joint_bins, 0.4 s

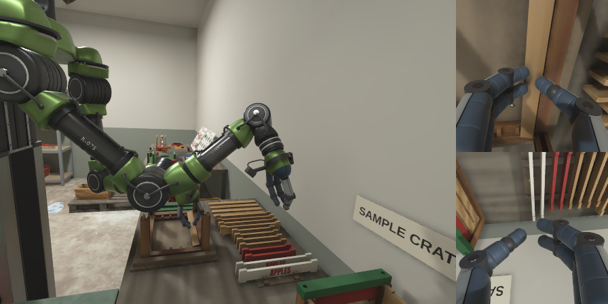R joints 5 40 91 -37 -106 -109, 700 -331 250, 29 4 -96, -3 100 4, 12, tips 0 -15 145, 12 14 146, -12 14 146. L joints -41 4 109 -31 -74 -141, 484 -37 50, 16 0 -99, 99 0 16, 7, tips 0 13 145, 12 -12 147, -12 -12 147. Torso joints 619. Base. Camera 393 -850 490, 26 95 -18, 97 -25 6

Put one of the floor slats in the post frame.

128 128 128 128 128 128 26 128 128 128 128 128 128 128 128 128 133 134 122 140 120 122 0 128 128 128 128 128 128 128 128 128 128 128 128 128
